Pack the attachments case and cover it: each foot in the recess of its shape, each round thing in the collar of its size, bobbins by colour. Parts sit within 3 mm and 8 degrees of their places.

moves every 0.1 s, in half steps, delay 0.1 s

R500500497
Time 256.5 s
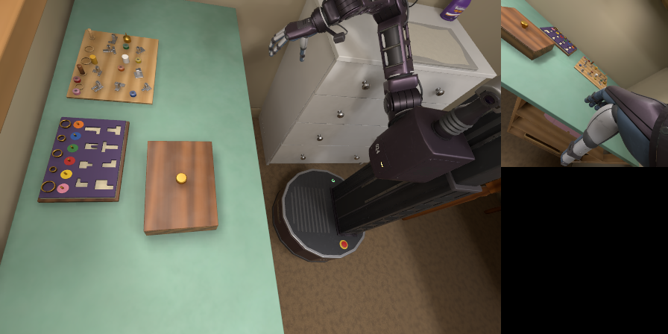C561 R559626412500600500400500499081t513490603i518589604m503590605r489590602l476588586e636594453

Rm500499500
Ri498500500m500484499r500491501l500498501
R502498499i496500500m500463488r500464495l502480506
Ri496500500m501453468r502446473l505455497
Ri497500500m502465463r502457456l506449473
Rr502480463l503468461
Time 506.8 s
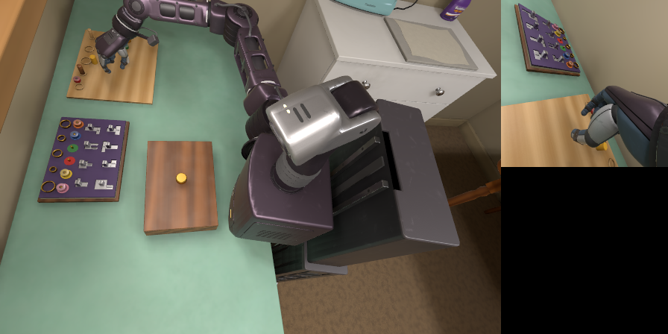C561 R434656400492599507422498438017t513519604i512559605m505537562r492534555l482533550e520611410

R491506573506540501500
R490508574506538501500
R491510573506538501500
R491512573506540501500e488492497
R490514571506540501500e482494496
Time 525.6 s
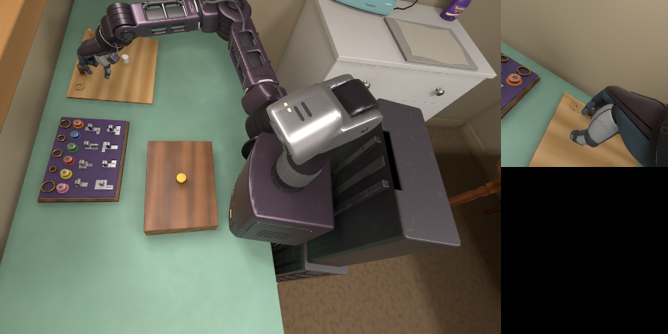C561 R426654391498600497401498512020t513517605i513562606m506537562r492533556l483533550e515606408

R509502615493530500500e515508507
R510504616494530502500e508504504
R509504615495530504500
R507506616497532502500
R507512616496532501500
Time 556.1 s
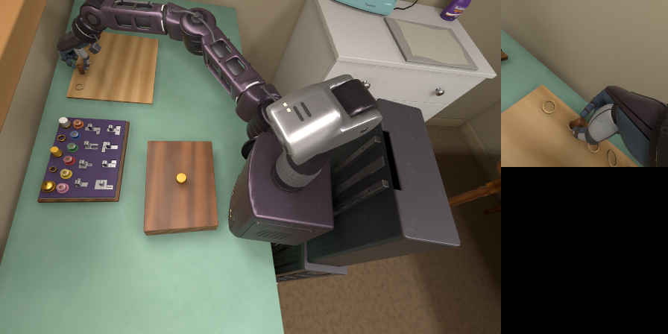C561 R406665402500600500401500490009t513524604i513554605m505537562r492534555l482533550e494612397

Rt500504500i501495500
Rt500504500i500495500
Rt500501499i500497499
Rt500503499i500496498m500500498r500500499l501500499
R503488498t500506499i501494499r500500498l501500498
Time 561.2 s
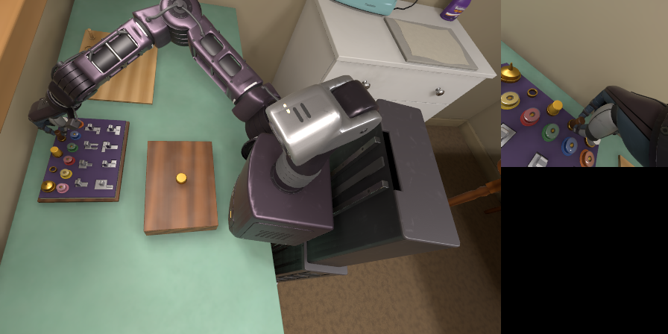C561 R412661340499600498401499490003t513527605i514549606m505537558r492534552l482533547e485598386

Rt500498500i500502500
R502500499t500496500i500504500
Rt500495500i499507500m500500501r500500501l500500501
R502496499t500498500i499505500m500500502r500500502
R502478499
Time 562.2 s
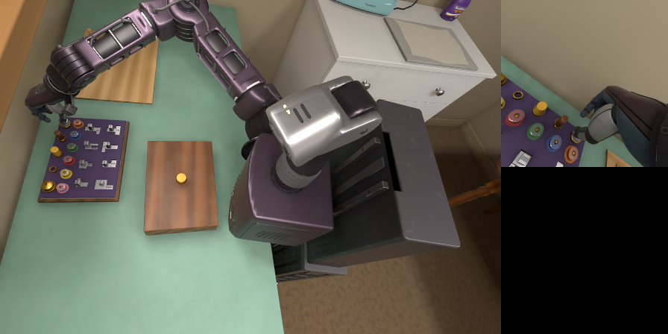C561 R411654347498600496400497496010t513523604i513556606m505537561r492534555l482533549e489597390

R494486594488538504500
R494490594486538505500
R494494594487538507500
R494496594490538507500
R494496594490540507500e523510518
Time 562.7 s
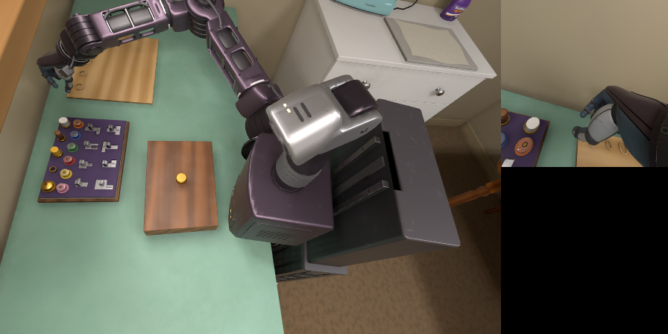C561 R409651371491599487404495528010t513523604i513555606m505537562r492534555l482533550e497599397

R495498592491540509500e522510516
R495498592490538510500e518510514
R495502592493538510500e513510511
R495502592493538510500
R494504591493538510500
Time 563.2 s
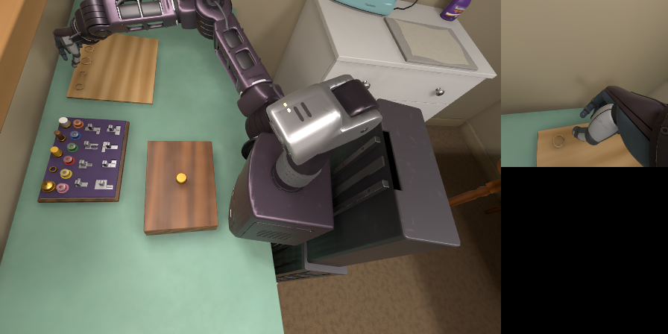C561 R407651395479596483419493558010t513523604i513555606m505537562r492534555l482533550e502601401

R494504591494538512500
R494506591495538514500
R494508591495538514500
R494510591495540514500e484512492
R495514588497540512500
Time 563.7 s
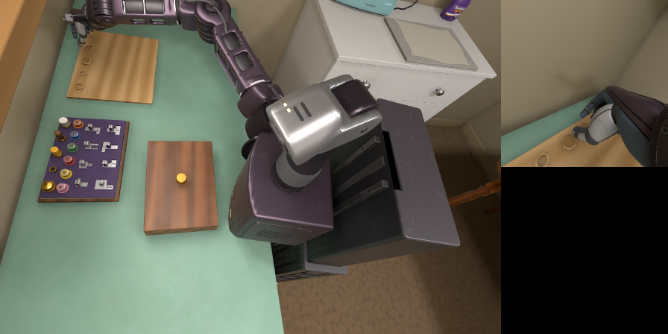C561 R405652418464592486443490582010t513523604i513555606m505537562r492534555l482533550e502606402

R493518586499538513500
R496530582501532512500
R494536574500524510500
R497540547499514506500
R497536520
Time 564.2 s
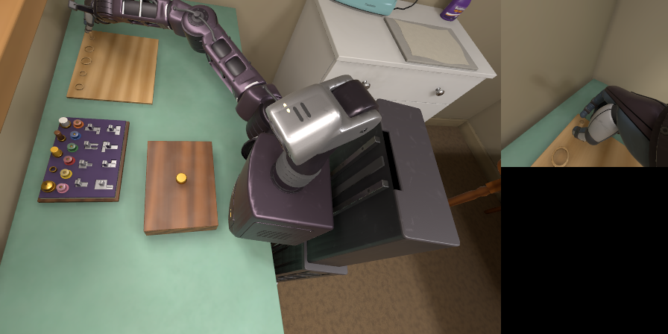C561 R403659440453588496470488595010t513523604i513555606m505537562r492534555l482533550e495612398

R498526501503502500500
R500516497
hold
hold
hold
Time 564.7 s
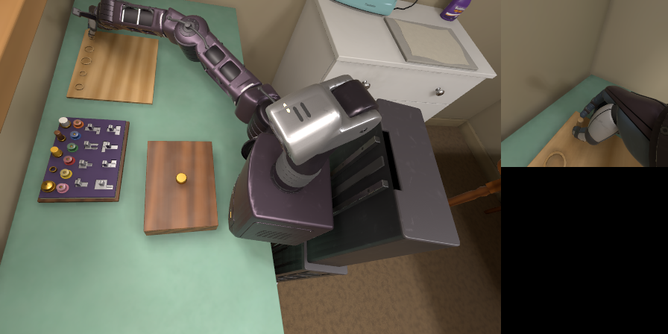C561 R403665443452588498473488596010t513523604i513555606m505537562r492534555l482533550e492617396

hold
R503498498
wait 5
R502496496
hold
hold
R503498498
hold
hold
Rt500504500i501493499
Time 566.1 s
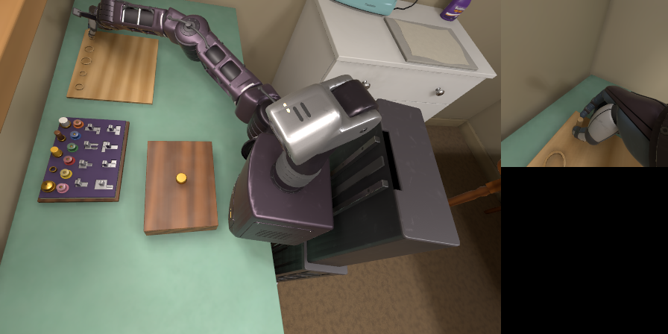C561 R403665443452588498473488596010t513523604i513555606m505537562r492534555l482533550e492616396

R503500498
Ri501494500
Rt500503500i500496500
Rt500503500i500496500
Rt500502500
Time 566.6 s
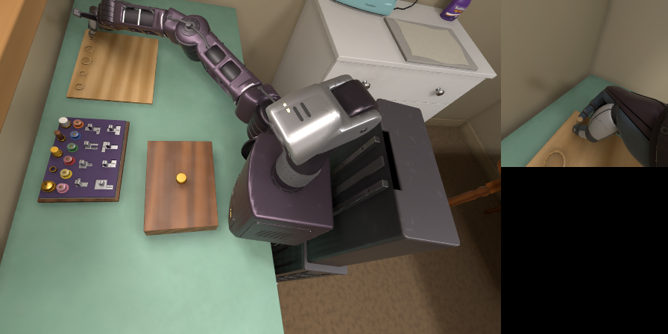C561 R403665443452588498473488596003t513527604i513548606m505537562r492534555l482533550e492616396

Rt500503499i501496498m500500499
Rm500500498r499500498l500500498
R502488496t500505499i501495499m500500497
R503474493r500500498
R505458479500498500500m500500498r500501498l501500499
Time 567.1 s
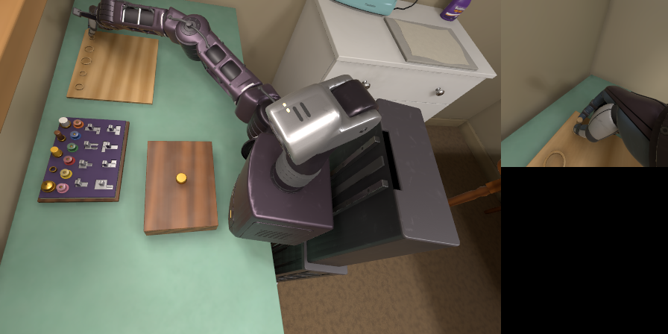C561 R403664443452588498473488596002t513528604i514547606m505537560r491534553l482533548e492616396

R506450461500496500500e525460517
R509450431500490500500e534454523
R511456410500486500500
R512464395500482500500
R512472390498482501500
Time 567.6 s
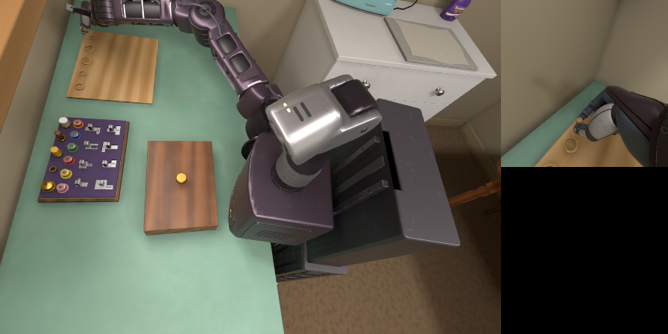C561 R404653428452588495466487593001t512528605i514546606m505537558r492535552l482533547e499607401

R512478390498480501500
R512482390499480498500e514486505
R512486387499480498500e504482499
R511488386499480498500e496484495
R511492386500480500500e493488493
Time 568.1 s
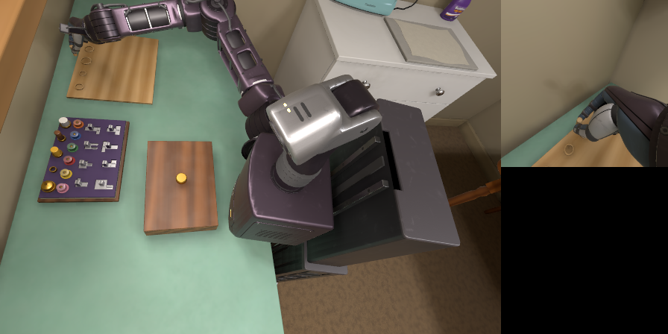C561 R407649401454588487452488587001t512528605i514546606m505537558r492535552l482533547e504603403

R511492386500480500500e489490491
R511496386499480498500e481492487
R510496389499482498500e478488484
R512500387500482500500e472488478
R510500389500480500500e471488477
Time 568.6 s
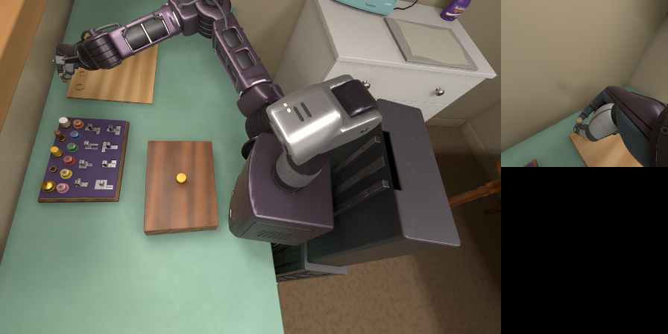C561 R410647373456588480439488578001t512528605i514546606m505537558r492535552l482533547e500600400

R510502389500480500500e466490473
R510504389499482498500t502504499l500500499e462492468
R513508389499482498500e459494463
R512510387500480500500e458494459
R512512390500480500500e457500457
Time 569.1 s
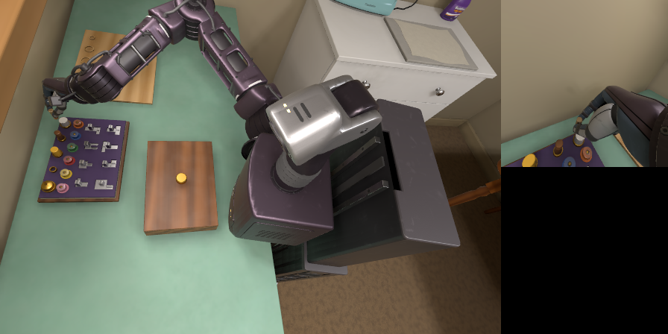C561 R412649345461588473427488567002t513527605i514546606m505537558r492535552l482533547e491598392

R510518391500482500500e454502450
R510524399500484500500e455504449
R510528411500488500500
R509530437498492501500
R505530462
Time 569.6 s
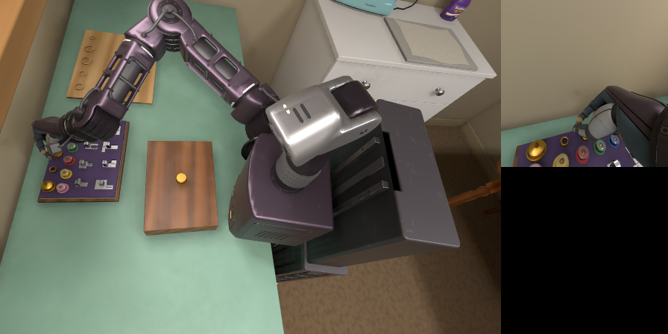C561 R414654321465588468418488557002t514527605i514546606m505537558r492535552l482533547e480598380

R503524483
R503516493
hold
R502502499
Rt499505499
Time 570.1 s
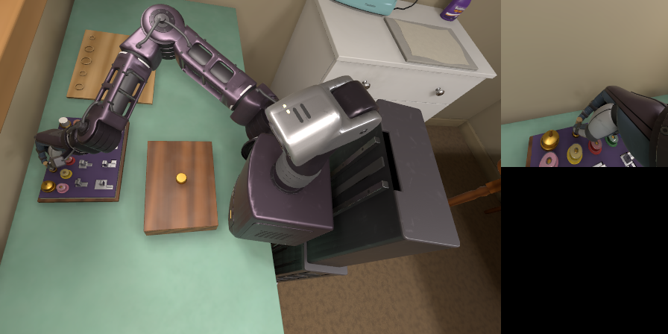C561 R415659317464587467418488556002t514527605i514546606m505537558r492535552l482533547e477602377

hold
hold
hold
hold
hold
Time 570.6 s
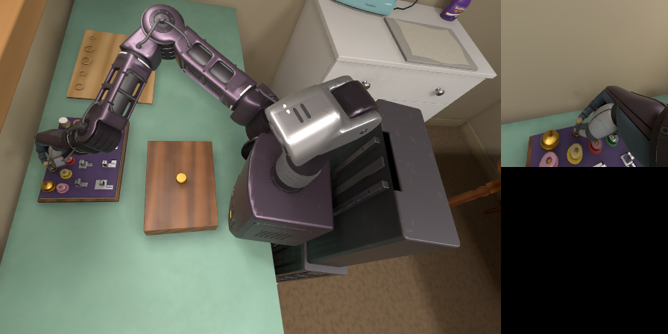C561 R415659317464587467418488556001t512528605i514546606m505537558r492535552l482533547e477602377

hold
hold
R502500499
hold
hold
Rt501505499
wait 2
R500500500500500503500
R498500501497500507500
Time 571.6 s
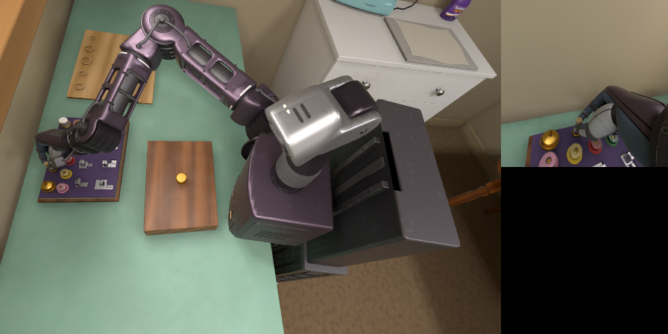C561 R415659318464587467418488556001t513528605i514546606m505537558r492535552l482533547e477602377

R498502501
R500504500
R502504499501500502500
hold
R502502499
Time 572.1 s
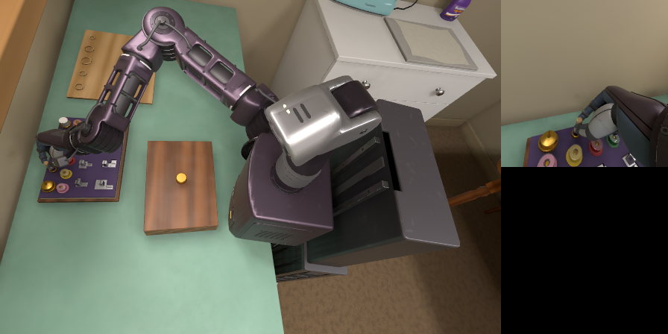C561 R414660318462586466419486556001t513528605i514546606m505537558r492535552l482533547e477604378

R500504497
hold
R502506499
R502506499
R500508497
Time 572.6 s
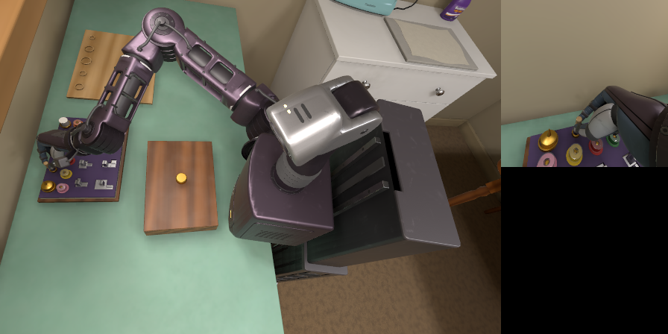C561 R414661318461586467419485556001t513528605i514546606m505537558r492535552l482533547e477604377

Rt500504499i501495499
Ri500497499
hold
Rt500503499i500497499
R502498499
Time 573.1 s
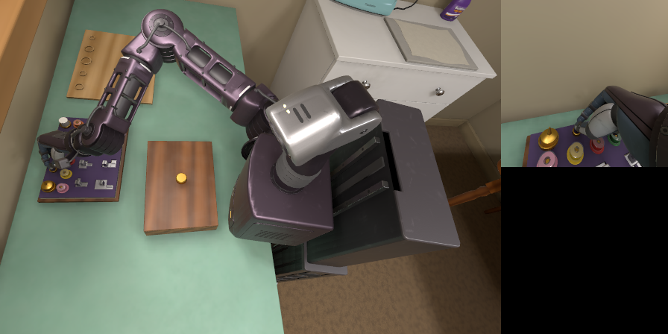C561 R414662318462586466419485556000t513531604i514542605m505537558r492535552l482533547e477605377

hold
hold
hold
hold
hold
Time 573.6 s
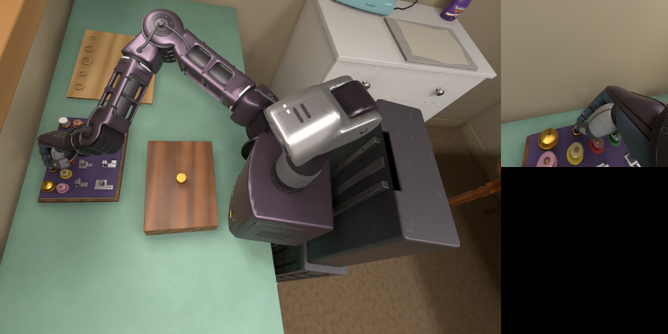C561 R414662318462586466419485556000t513532604i514542605m505537558r492535552l482533547e477605377

R502496499
R502494499
R500494497502500499500
R500494497502500496500
R500496497502500496500
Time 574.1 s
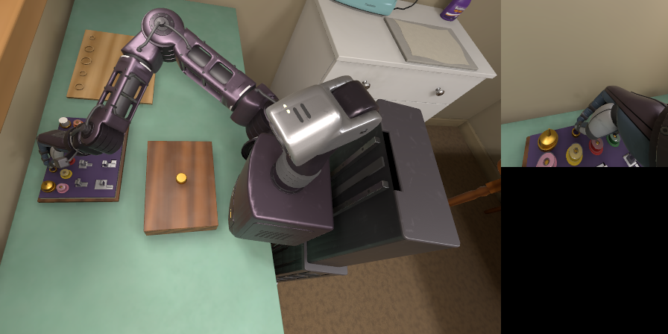C561 R414661318462586467418486556000t513532604i514542605m505537558r492535552l482533547e477604377

R499498498502500496500
R500498500
hold
hold
hold
hold
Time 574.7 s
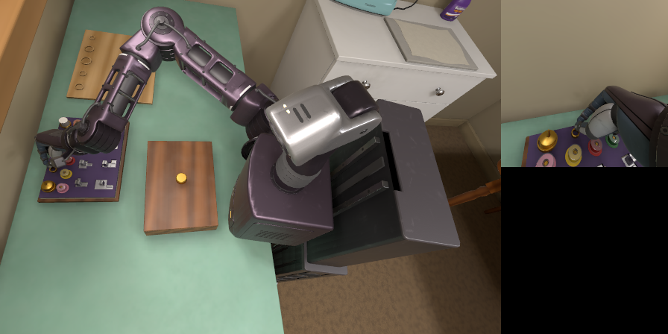C561 R414661318464588468418487556000t513532604i514542605m505537558r492535552l482533547e477603377

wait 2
R500488497t500502500i500499500e502486499
R503474498t500497500i500505500m500500502r500500502l500500501e504478499
R510460497t500493501i499512501m500500503r500499503e508470501
R520454498t500492500i498516501m500500504l500500501
R539454499i499511499r500500502l500500501
R559458499i499505499l500500501
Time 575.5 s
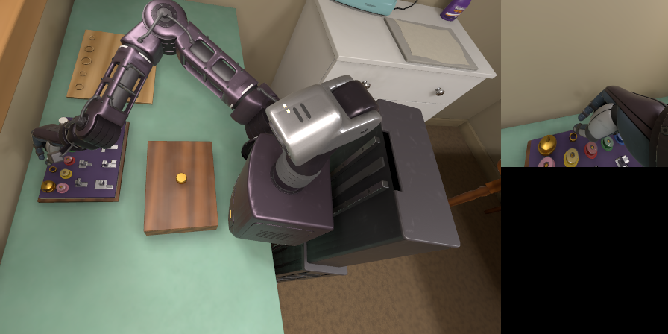C561 R416654318464588468418487556005t513526605i513551606m505537561r492534554l482533548e478598377

R574468500r500500501l500500501e526458516
R580476498l500500501e527442507
R573486499l500500501e523444498
R559494499e517466500
R534500500
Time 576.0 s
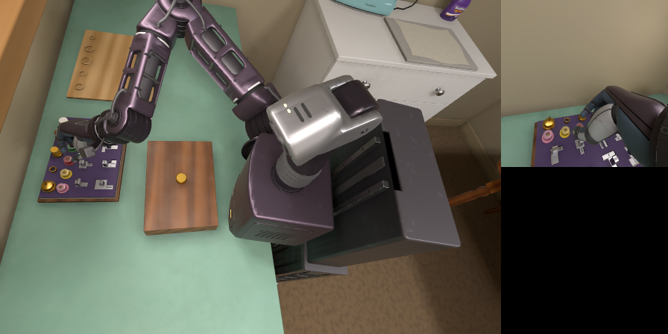C561 R432647318463587468418487556010t513523604i513556605m506537563r492534555l482533549e484588380

Rl501500501
hold
hold
hold
B499500500
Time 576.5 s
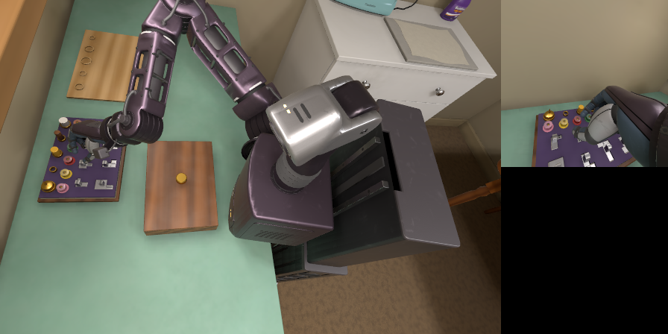C561 R436647319464588468418487556010t513523604i513556605m506537563r492534556l482533550e485586380

B491498500
B477494500
B462491500
B452488499
B448488499
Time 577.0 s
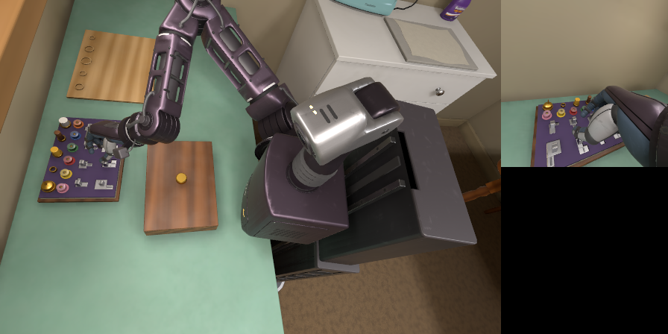C561 R448647320464588468418487556010t513523604i513556605m506537563r492534556l482533550e494586382

B450488499
B459490499
B473493500
B488497500
B494497501
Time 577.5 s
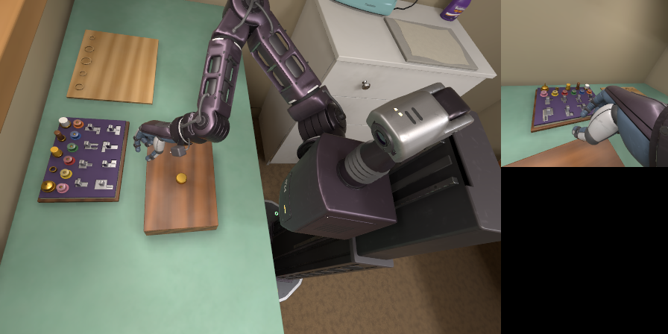C561 R470646324464587468418487556010t513523604i513556605m506537563r492534556l482533550e517586385

B489493501
B479486503
B469481504
B461476505
B455472505
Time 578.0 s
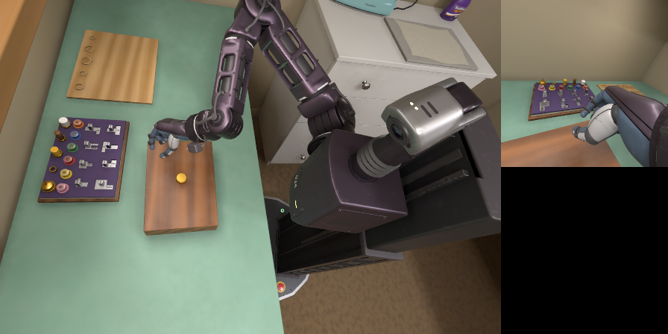C561 R479647328464588468418487555010t513523604i513556605m506537563r492534556l482533550e526586389

B451468506
B446466506
B442464507
R503498498 B441463507
B441463507
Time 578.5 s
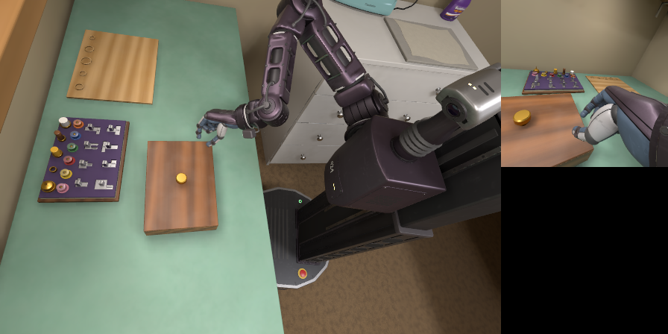C561 R508647341465588467417487553010t513523604i513556605m506537563r492534556l482533550e552586403

B441463507
B444465507
B448467507
B453470506
B459474505
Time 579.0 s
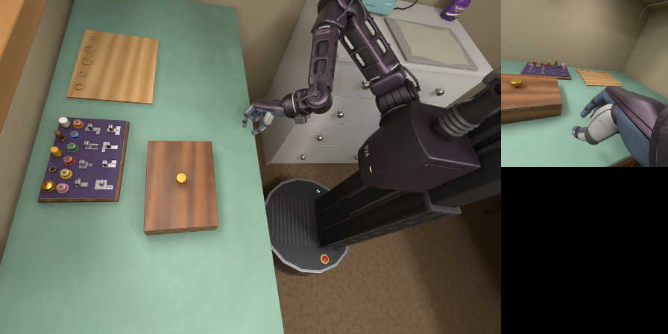C561 R538646355466588466415487551010t513523604i513556605m506537563r492534556l482533550e581586418

B467479504
B474484503
B482489502
B492495501
hold
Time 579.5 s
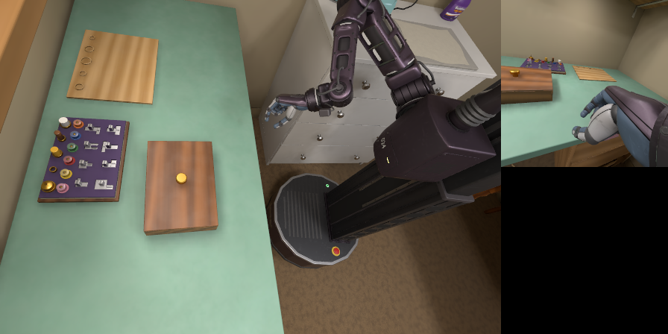C561 R553646363466587465415487550010t513523604i513556605m506537563r492534556l482533550e596586427

hold
hold
hold
hold
hold
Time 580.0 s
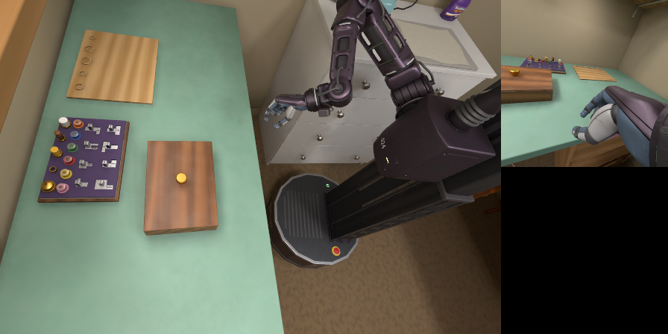C561 R552647363466588465415487550010t513523604i513556605m506537563r492534556l482533550e597586427

hold
R515504479503496498500e494482477
R529510459508492494500e486468451
R542522435510488490500e475468422
R546534424513486488500e473468401
R548552420515484487500e464486390
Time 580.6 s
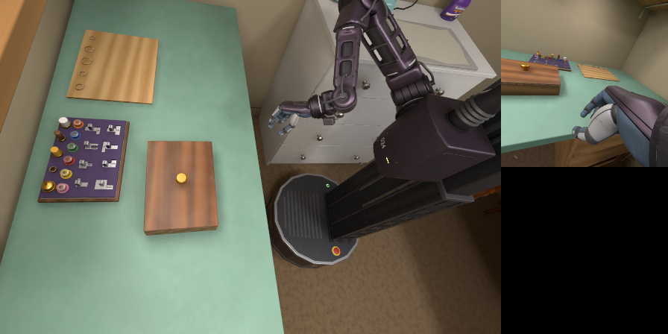C561 R557649356471590468412488546010t513523604i513556605m506537563r492534556l482533550e594582419

R544566421516484488500e462512389
R541578423515484489500e459538396
R535584430515484489500e464552403
R531590438515486489500e469562409
R526596444513486491500
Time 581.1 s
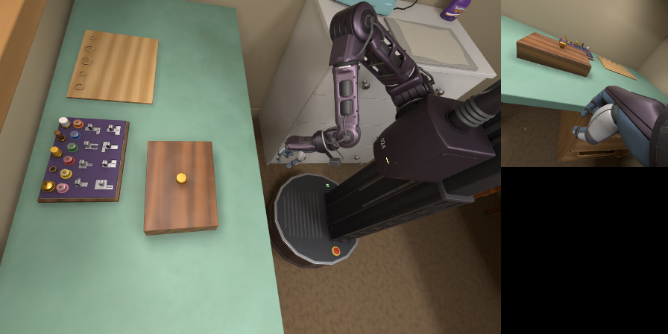C561 R568666337484596477406492532010t513523604i513556605m506537563r492534556l482533550e585586392

R522602449514486492500e474600440
R520604456513486493500e478616459
R516606464513488493500e487616465
R514608468513488493500
R510610473513488493500e504610478
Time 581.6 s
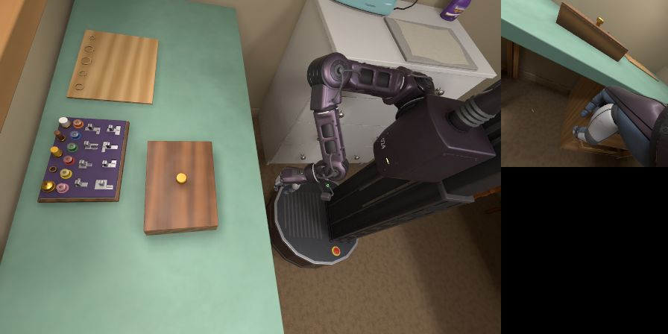C561 R573692326493599487402496520010t513523604i513556605m506537563r492534556l482533550e579610377

R508612477511488495500e510618490
R505608486510490497500e518622501
R505600489510490497500e525610507
R504582495508492497500e526594508
R502562499506494498500e523568511
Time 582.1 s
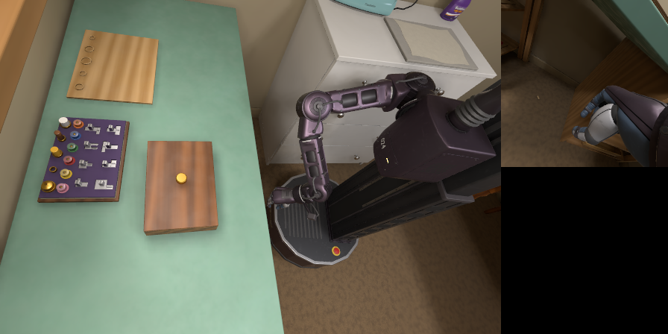C561 R575719321499600497401499511010t513523604i513556605m506537563r492534556l482533550e582638373

R498534501
hold
R500502500
hold
hold
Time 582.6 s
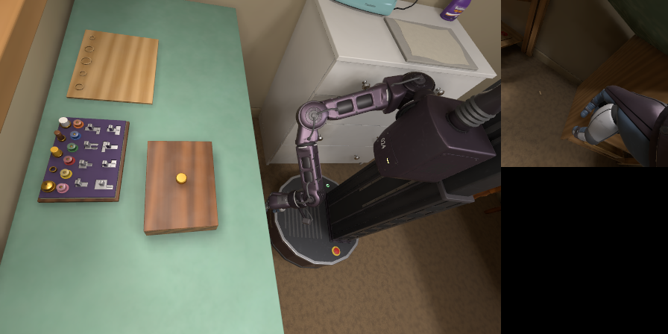C561 R575727321500600500400500508010t513523604i513556605m506537563r492534556l482533550e585647374

R500498500
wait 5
R500500500
hold
hold
R500502500
R500508500e500508500
R502516499e500518500
R502524499e500526500
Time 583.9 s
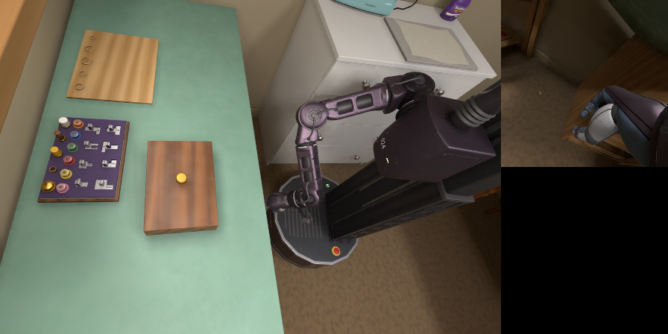C561 R575728321500600500400500508010t513523604i513556605m506537563r492534556l482533550e585648375

R502532499e500532500
R500540500e500540500
R502548499e502548499
R502554499e504552499
R502550499e503548498
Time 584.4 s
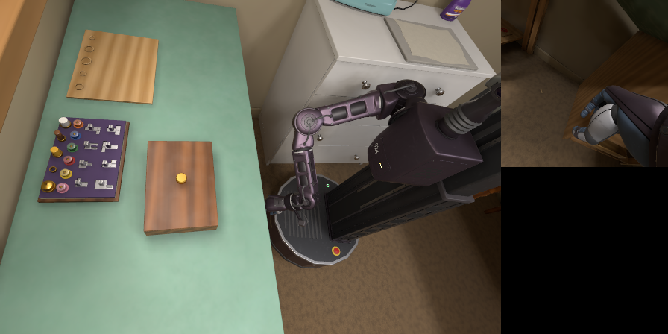C561 R575737321500600500400500508010t513523604i513556605m506537563r492534556l482533550e585656375

R500544500e500544500
R500544500e500544500
R500542500e500544500
R502544499e500544500
R500544500e500544500
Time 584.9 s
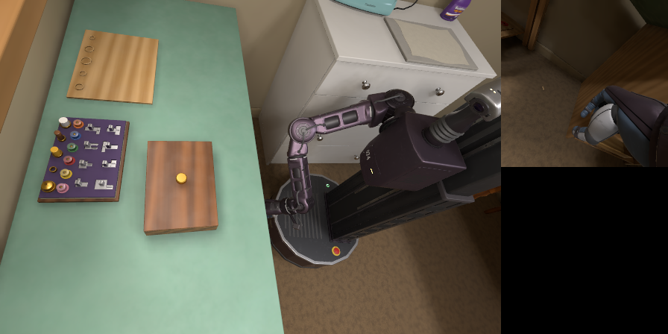C561 R575749321500600500400500508010t513523604i513556605m506537563r492534556l482533550e586668374

R500542500e500544500
R500540500e498542501
R502544499e500544500
R502544499e500544500
R502544499e500544500
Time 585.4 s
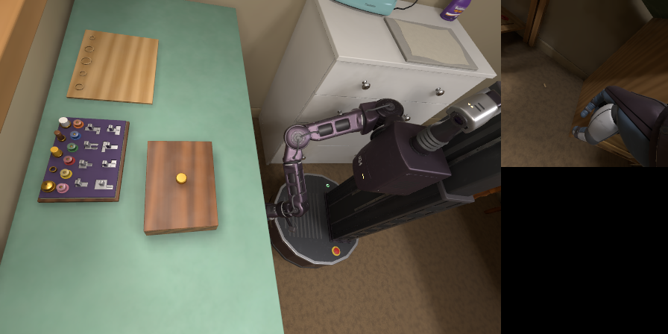C561 R575760321500600500400500508010t513523604i513556605m506537563r492534556l482533550e586679374

R500544500e500544500
R500544500e500544500
R500542500e500544500
R500540500e498542501
R500544500e500546500
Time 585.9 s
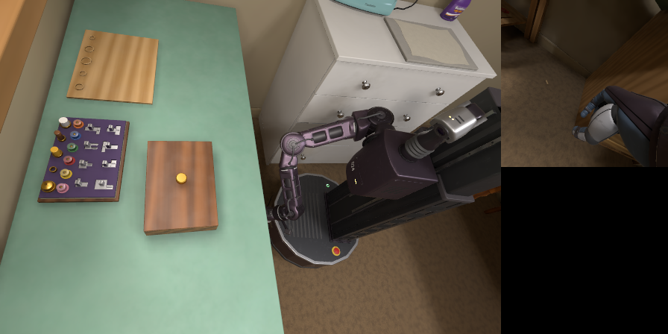C561 R575771321500600500400500508010t513523604i513556605m506537563r492534556l482533550e586690374

R502548499e500548500
R502548499e500548500
R500546500e500548500
R500544500e500546500
R500542500e500544500
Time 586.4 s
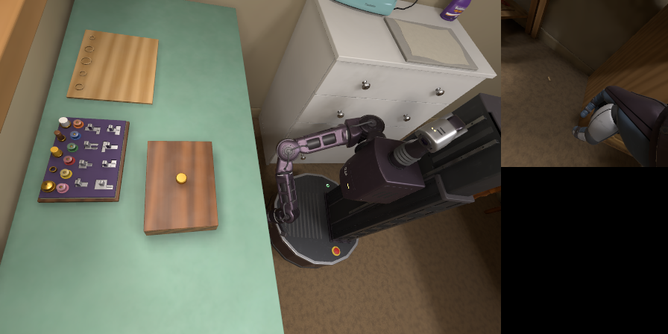C561 R575783321500600500400500508010t513523604i513556605m506537563r492534556l482533550e586702374

R502544499e500544500
R502544499e500544500
R500544500e500544500
R501544502e500544500
R500542500e500544500
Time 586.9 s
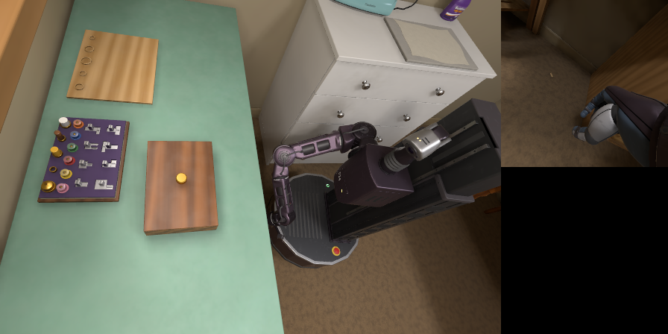C561 R575794321500600500400500508010t513523604i513556605m506537563r492534556l482533550e586713374

R500542500e500542500
R500536500e498538501
R500530500e496534501
R502520499e496524501
R502512499
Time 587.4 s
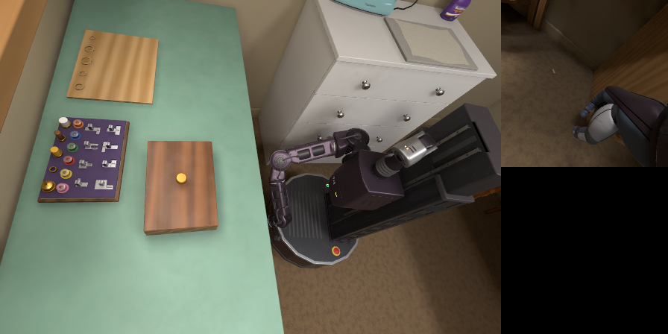C561 R575803321500600500400500508010t513523604i513556605m506537563r492534556l482533550e586723375

R500504500
hold
hold
hold
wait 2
Re497504502
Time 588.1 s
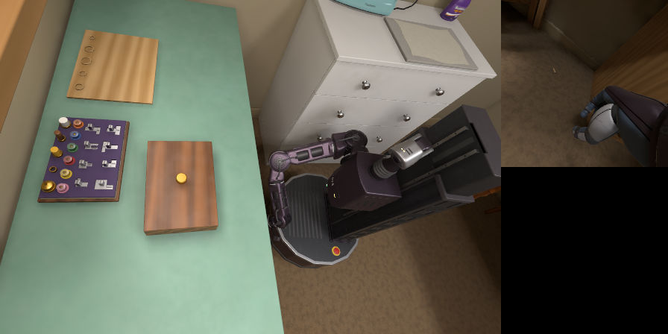C561 R575805321500600500400500508010t513523604i513556605m506537563r492534556l482533550e585724375

Re494506502
R500498500e494504502
Re492500499
Re489496495
Re487494492
